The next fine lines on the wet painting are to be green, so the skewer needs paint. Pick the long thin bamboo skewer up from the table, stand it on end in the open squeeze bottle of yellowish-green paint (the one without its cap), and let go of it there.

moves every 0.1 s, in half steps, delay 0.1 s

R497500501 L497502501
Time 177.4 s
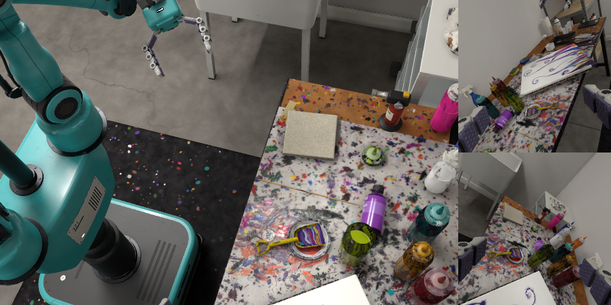C562 R465713287549537579585459467116e366655309 L453719427538528412408524468116e369647422

L501506498503502499500
L504510495506506496500
L513522488513512490500
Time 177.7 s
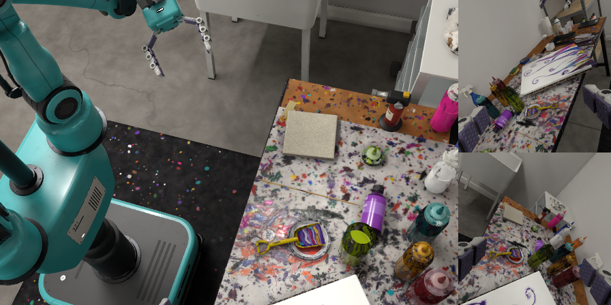C562 R465713287549537579585459467116e366655309 L453719427538528412408524468116e369647422

L525534480519520484500
L533546472526526478500
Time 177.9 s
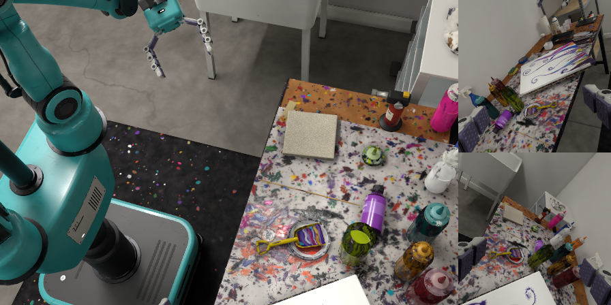C562 R465713287549537579585459467116e366655309 L454720426536530411408527472116e370647423

L539554468529530475500
L541558467532532474500
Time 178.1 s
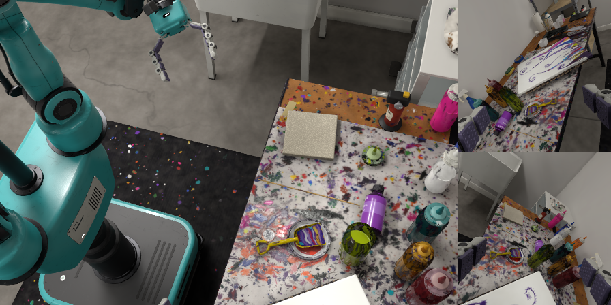C562 R465713287549538579585459467116e366655309 L457724424531534411408534481116e373647425

L541560467535534473500
L543560468535534473500
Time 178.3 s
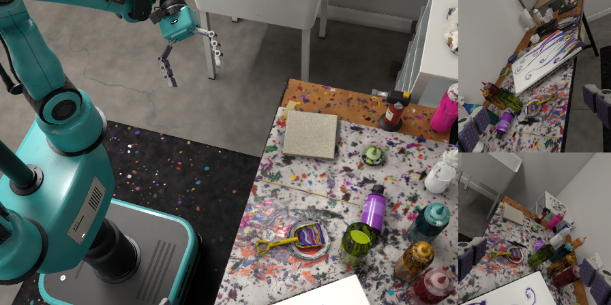C562 R465713287549538579585459467116e366655309 L460728421526539412409541492116e376648427

L543560468535534473500
L543562468535532473500
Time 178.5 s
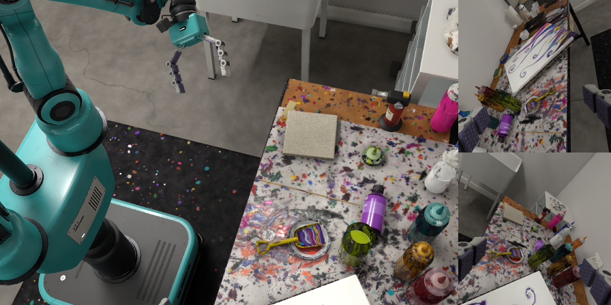C562 R465713287549538579585459467116e366655309 L463733419521546414412548504116e380648428

L541562467535532473500
L541562467535532473500
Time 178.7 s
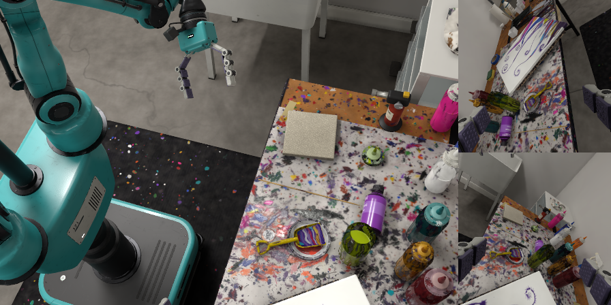C562 R465713287549538579585459467116e366655309 L467737416517552416416553516116e383649429

L541562467535534473500
L541562469535534473500
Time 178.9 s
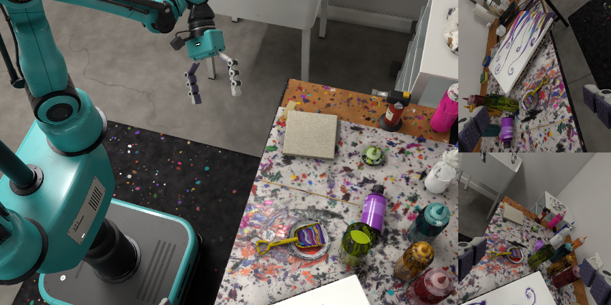C562 R465713287549538579585459467116e365655309 L470742414513558420422556528116e386649429

L541562469535534473500
L541562469535532471500
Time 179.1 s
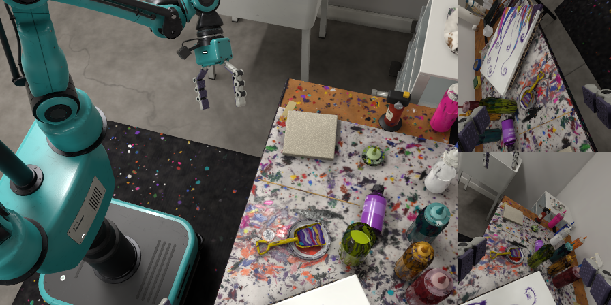C562 R465713287549538579585459467116e365655309 L474746411510565424429558540116e389650429

L541564469535532471460
L540564471535532471460
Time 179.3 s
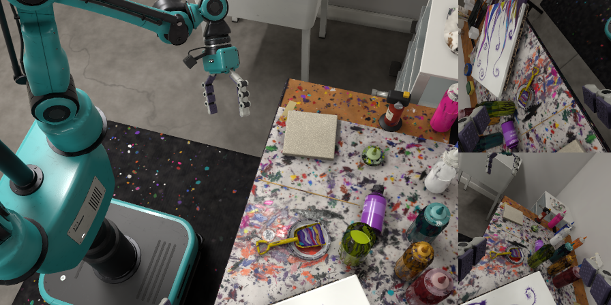C562 R465713287549538579585459467116e365655309 L477751409509571430438559551116e391651428

L540566471535534473460
L539566473535534473460
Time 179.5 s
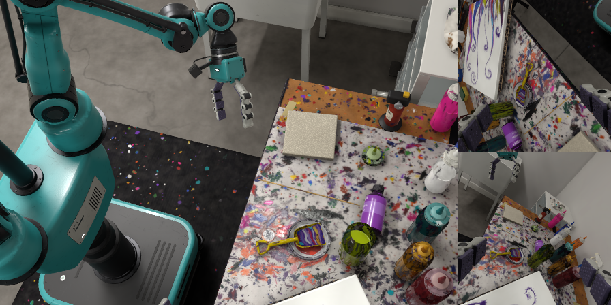C562 R465713287549538579585459467116e365655309 L480756406508576436447558562091e394651427

L539566473533534472460
L538566475533534472463
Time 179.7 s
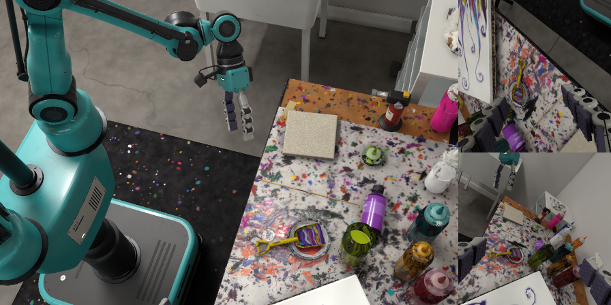C562 R465713287549538579585459467116e365655309 L483761404508581442457555571057e397652426

L537568474533534472500
L536568476535534473500
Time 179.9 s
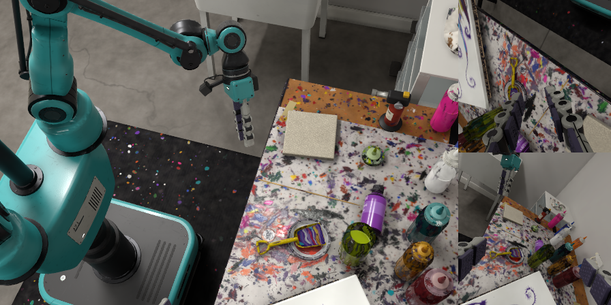C562 R465713287549538579585459467116e365655309 L486766402509585448467551579030e401653424

L535570478535532471500
L533570477535532471500
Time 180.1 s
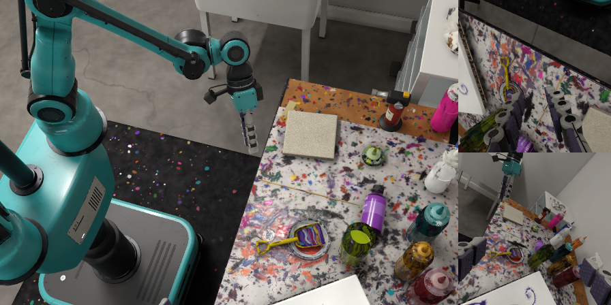C562 R465713287549538579585459467116e365655309 L489771400510589455478546586030e404655423

L532570479535534471500
L530572480535534473500
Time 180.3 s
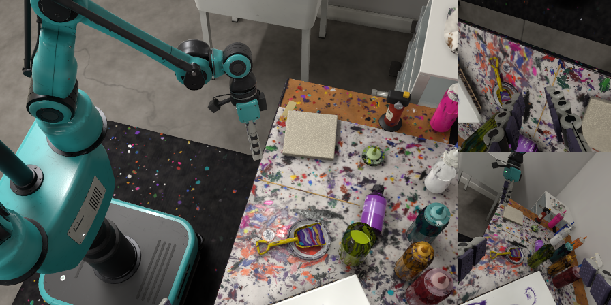C562 R465713287549538579585459467116e365655309 L492777399514592463489539591030e407656421

L529574482535534473500
L526574485535534473500
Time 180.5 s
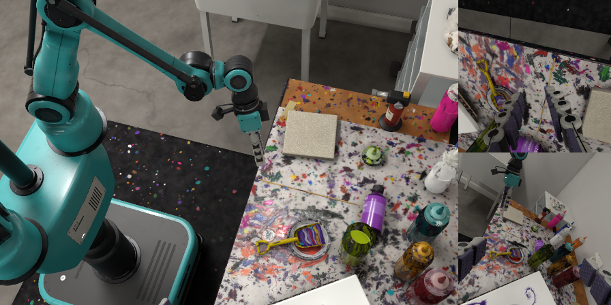C562 R465713287549538579585459467116e365655309 L494782397517594470500531595030e410658418

L525576486533534472500
L522572489532532474500
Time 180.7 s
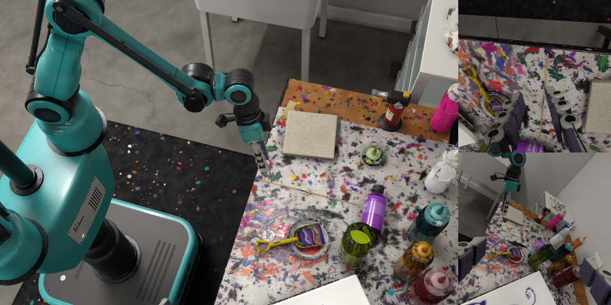C562 R465713287549538579585459467116e365655309 L497788396521595477510522597030e414660416

L516568492529530475500
L510556496525524480500
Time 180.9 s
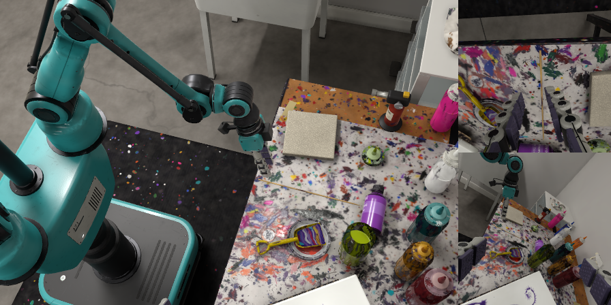C562 R465713287549538579585459467116e365655309 L498793395526595483520512597030e418663414

L505542498519518484500
L503528499513512490500
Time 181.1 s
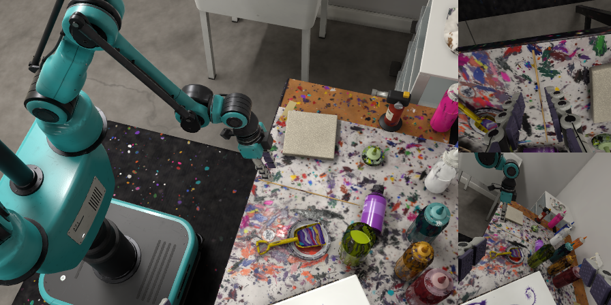C562 R465713287549538579585459467116e365655309 L499798394530595487527505596030e420665412

hold
hold
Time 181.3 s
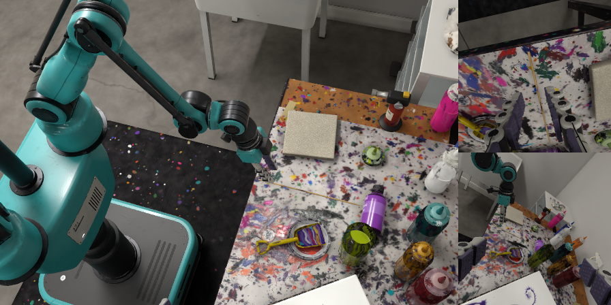C562 R465713287549538579585459467116e365655309 L500800394532594489530500595030e421666411

hold
hold
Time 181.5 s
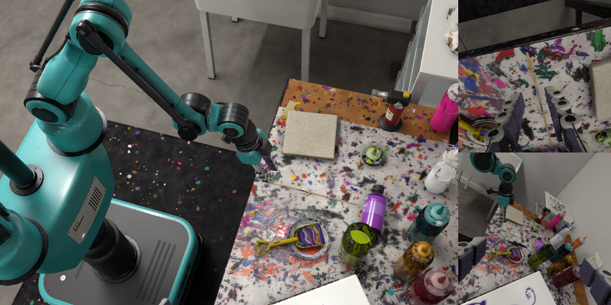C562 R465713287549537579585459467116e365655309 L500800394533594490531500595030e422666411

hold
hold
hold
L497502501
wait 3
L502516501500500500483
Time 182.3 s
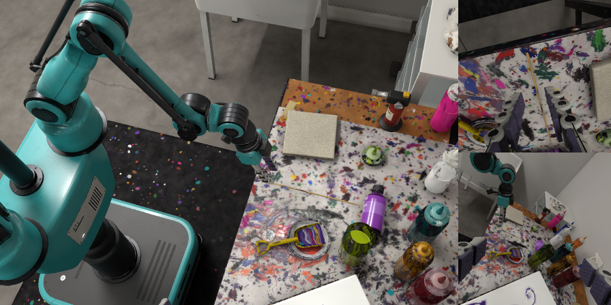C562 R465713287549537579585459467116e365655309 L500801394533594490531500595030e422666411

L506532500
L509554499
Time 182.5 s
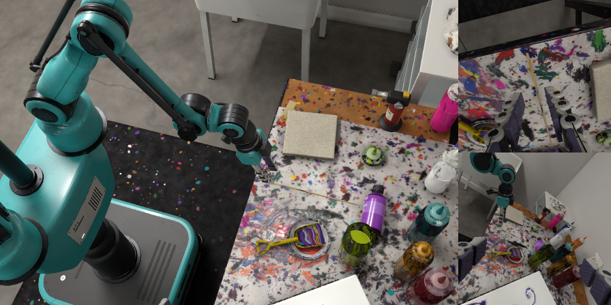C562 R465713287549537579585459467116e365655309 L500802394533594490531500595030e423667411

R499502502 L511566500
L509562499
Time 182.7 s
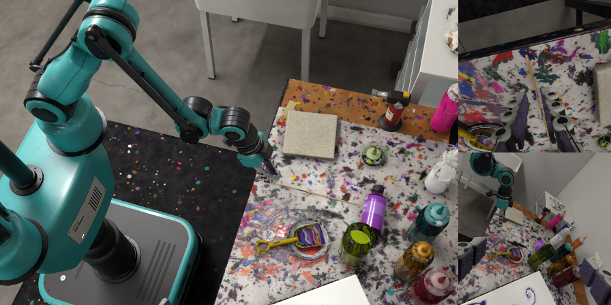C562 R465713287549538579585459467116e365655309 L501807394533594490531500595013e427671410

L506550500
L504534500
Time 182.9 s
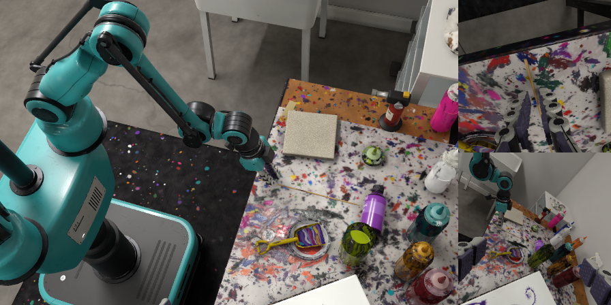C562 R465713287549538579585459467116e365655309 L502811394533594490531500595013e430674410

L502524501
hold
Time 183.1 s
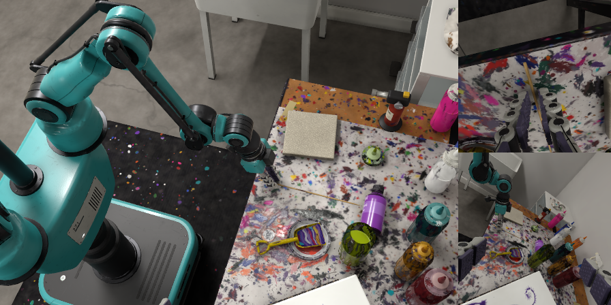C562 R465713287549538579585459467116e365655309 L502813394533594490531500595013e432676409

hold
hold
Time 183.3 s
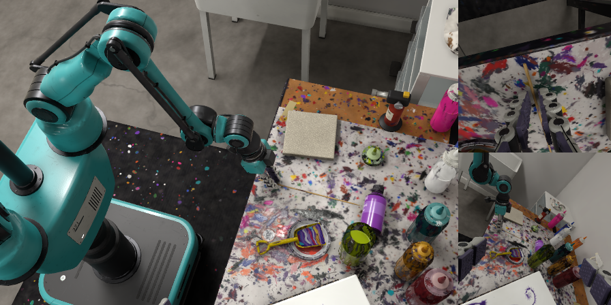C562 R465713287549537579585459467116e366655309 L502813394533594490531500595013e432676409

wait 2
L500506500500500500493
L500506500500498500493
L500506500500498500493
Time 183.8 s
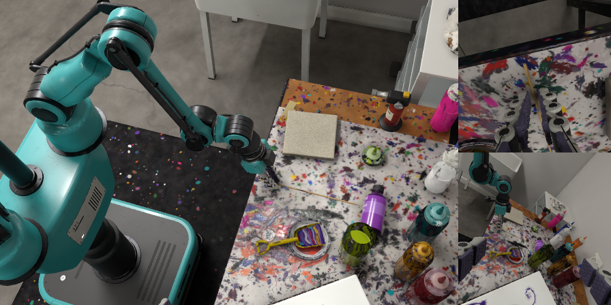C562 R465713287549537579585459467116e366655309 L502813394533594490531500595013e432676409

hold
L499504502500500500494
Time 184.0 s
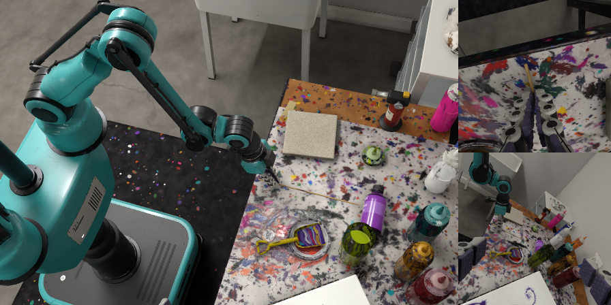C562 R465713287549537579585459467116e366655309 L502814394533594490530500595003e432676409

hold
hold
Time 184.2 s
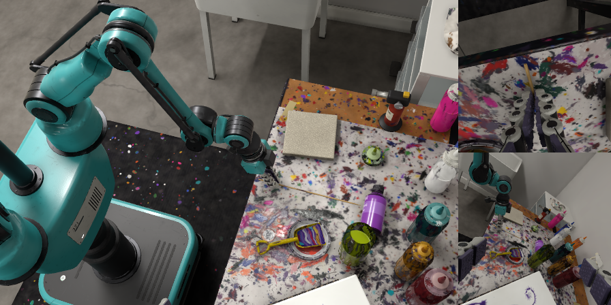C562 R465713287549537579585459467116e366655309 L502814394533594490530500595003e432676409

hold
L497502501
L495496502
L490486504
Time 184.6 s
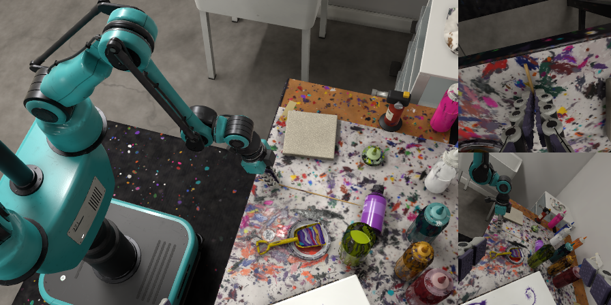C562 R465713287549537579585459467116e366655309 L502813394533594490530500595003e432676409

L485464505
L483442506
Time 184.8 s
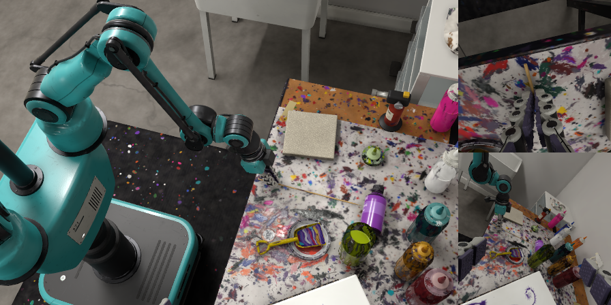C562 R465713287549537579585459467116e365655309 L501812394532594490530500595003e431675409

L485422505
L488414504
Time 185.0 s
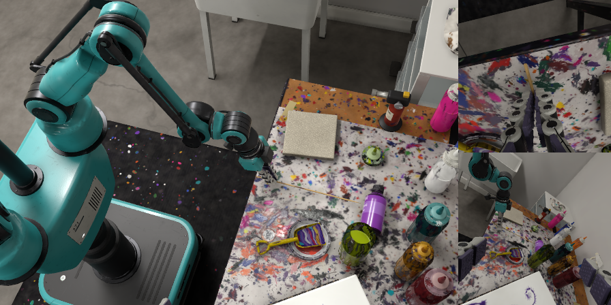C562 R465713287549537579585459467116e365655309 L500806395532594490530500595003e426670410

L492420503
L495432502
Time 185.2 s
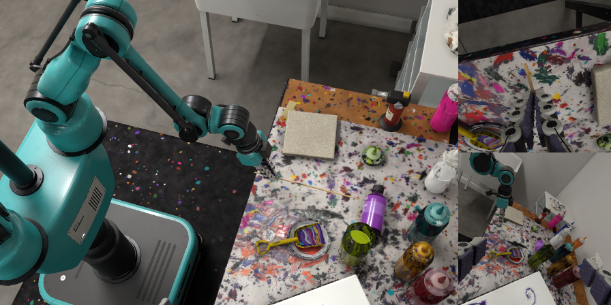C562 R465713287549537579585459467116e366655309 L499800395532594490530500595003e421666411

L497454501
hold
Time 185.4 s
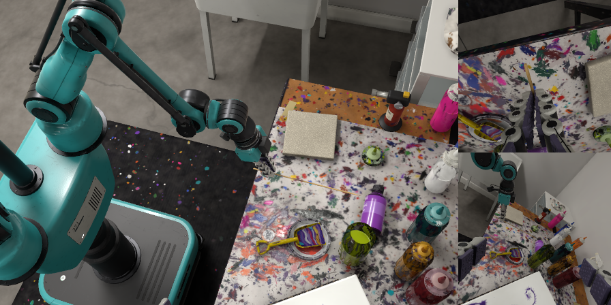C562 R465713287549537579585459467116e366655309 L499795395532594490530500595003e417663412

hold
hold
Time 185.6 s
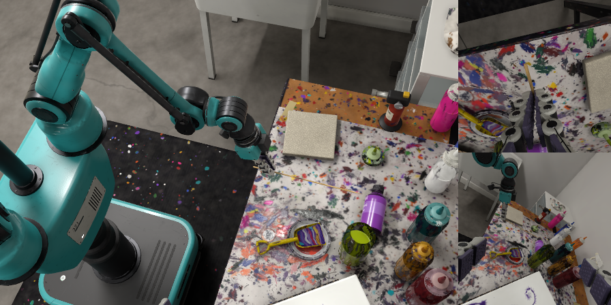C562 R465713287549537579585459467116e366655309 L499794395532594490530500595003e416662412

L499500502
hold
L499500502
L500492500497496503500
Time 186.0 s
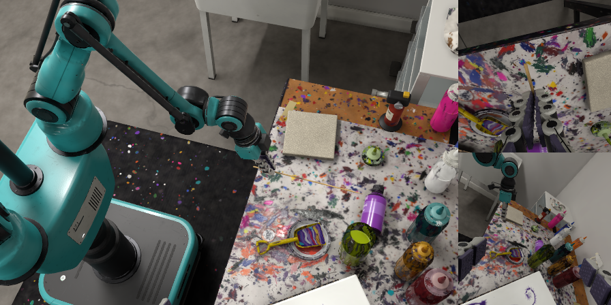C562 R465713287549537579585459467116e366655309 L499794395533594490530500595003e416662412

L501480498493492506500
L505460493487484512500
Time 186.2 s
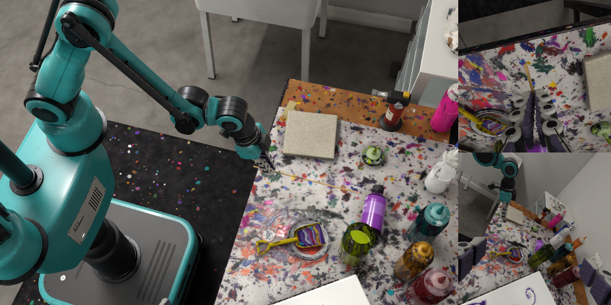C562 R465713287549537579585459467116e366655309 L499793395532594490529500596003e415662412

L508442490480476518500
L513428484476468523500
